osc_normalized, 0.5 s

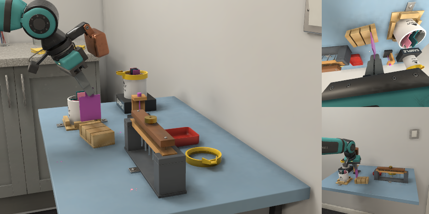R 581 49 972, 47 16 -87, -32 95 0, 1. Camera 580 -1063 1238, 17 95 -28, 98 -18 -1

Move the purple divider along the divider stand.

[0.003, -0.002, -0.071, 0.000, 0.000, 0.000, 1.00]
